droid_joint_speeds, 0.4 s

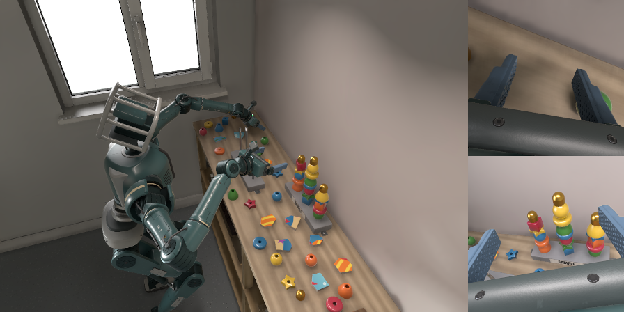R joints 146 75 -114 118 -99 43 36, 509 -269 401, 90 33 -27, 34 -94 0, 110. L joints 99 40 -119 57 -98 36 39, 727 394 77, 69 12 -72, 17 -99 0, 62. Torso joints 294. Base. Camera 111 -1122 1166, 22 75 -63, 95 -30 -3

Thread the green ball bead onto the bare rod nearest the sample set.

[0.00, 0.00, 0.00, 0.00, 0.00, 0.00, 0.00, 0.00, 0.03, 0.00, -0.01, 0.05, -0.04, 0.03, 0.07, 0.43, 0.000, 0.000, 0.000, 0.000]
